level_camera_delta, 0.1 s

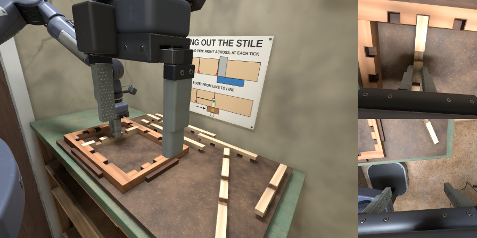R -47 83 191, 0 100 0, 76 0 -65, 110. L -214 295 590, 0 100 1, 76 0 -65, 17. Base. Camera 341, 2 36 93, 100 -5 0

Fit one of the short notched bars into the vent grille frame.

R500500500 L500501500499500500515 B500500500
